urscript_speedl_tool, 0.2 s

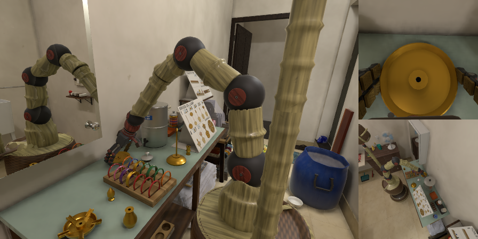R -331 487 885, -45 87 19, 38 0 92, 124. Base. Camera 501, 1 29 96, 100 -2 0

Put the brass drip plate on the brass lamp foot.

speedl(in_tool([0.000, 0.000, 0.000, 0.01, -0.01, 0.00]), a=5)
rq_move(30)
set_base([0.000, 0.000, 0.00])
